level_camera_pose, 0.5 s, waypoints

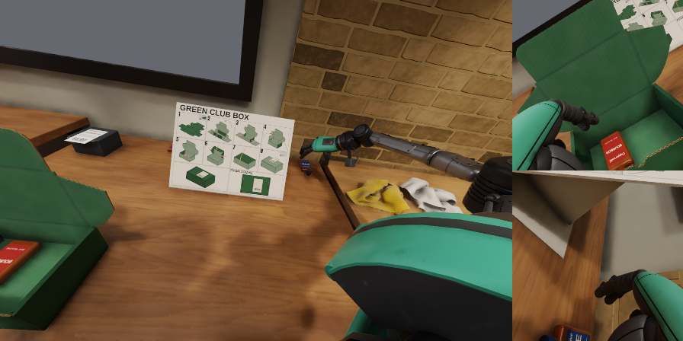R 304 348 631, 13 87 47, -94 -5 34, 93, tips 15 -7 125, 24 100 126, 6 101 125, -10 41 66, -21 39 59. L -460 279 45, 18 95 25, -3 25 -97, 96, tips 15 12 123, 23 -104 125, 6 -106 125, -10 -40 66, -21 -39 60. Base. Head -41 26. Camera 452, 8 57 82, 99 -14 0
R576587408513587547406495534093t500500500i500500500m500500500r500500500l500500500 L385570261518595525497525403096t500500500i500500500m500500500r500500500l500500500 B500500500 E500500

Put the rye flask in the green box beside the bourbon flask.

R579595428513587548406496534093 Lt500499500i500498499r500500501
